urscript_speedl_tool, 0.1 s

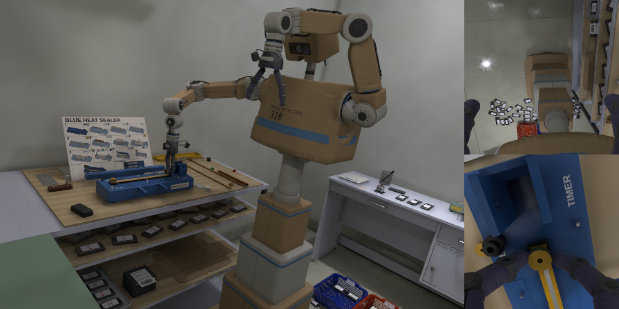R -225 500 1448, 0 100 0, 45 0 -90, 24, tips 0 -22 146, 0 19 146. L 121 76 1079, 0 100 0, -69 0 73, 126, tips 0 75 146, 0 -74 147. Base. Camera 600, 4 25 97, 99 -15 0

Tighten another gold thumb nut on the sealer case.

speedl(in_tool([-0.003, -0.007, -0.006, -0.01, 0.00, -2.04]), a=5) # right
rq_move(200) # right
set_thumb([0.000, 0.000, 0.000]) # right
set_index([0.000, 0.000, 0.000]) # right
speedl(in_tool([0.000, 0.000, 0.000, 0.00, 0.00, 0.00]), a=5) # left
rq_move(0) # left
set_thumb([0.000, 0.000, 0.000]) # left
set_index([0.000, 0.000, 0.000]) # left
set_base([0.000, 0.000, 0.00])
